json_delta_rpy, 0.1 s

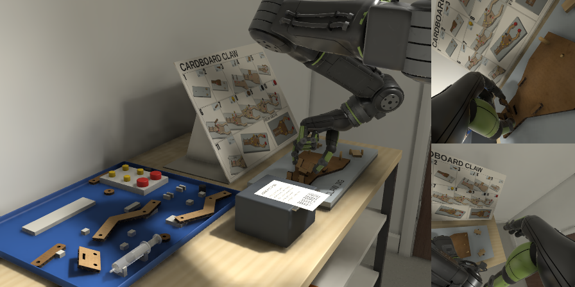R 422 61 361, 0 0 -100, 100 0 0, 96, tips 15 -12 123, 21 106 124, 4 106 125, -13 107 122, -28 104 102. L 428 189 55, -15 42 -90, -78 -60 -15, 22, tips 15 -22 124, 15 -72 125, 7 -45 62, -10 -43 56, -22 -42 51. Base. Camera -465 675 450, 90 -28 -33, -29 -96 0

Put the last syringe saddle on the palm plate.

{"left": {"position": {"x": 0.5, "y": -0.6, "z": -2.3}, "rotation": {"roll": 0.5, "pitch": -0.1, "yaw": -0.5}, "grip": 0.07}}
